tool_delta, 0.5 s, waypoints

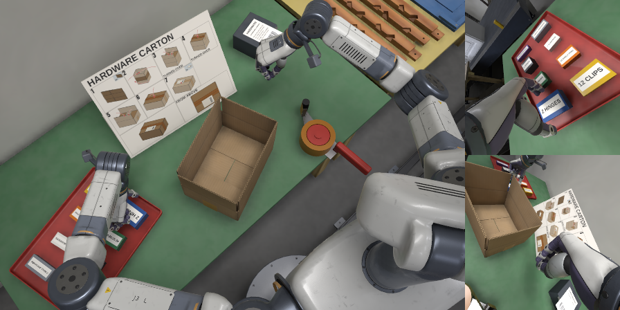R 101 992 648, 4 100 0, -99 4 -11, 0, tips 15 42 124, 21 51 126, 4 50 125, -13 51 122, -28 53 110. L -312 1156 303, 26 96 13, 53 -26 81, 79, tips 15 1 125, 24 -94 125, 6 -93 125, -10 -40 66, -22 -39 60. Base. Camera 2030, 0 93 38, 100 0 0

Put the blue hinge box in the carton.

R500500500t500503499i500497499m500500500r500501500l500500500 L506489543500500500483t500494500i500512500m500510500r500500499l500500500 B500500500
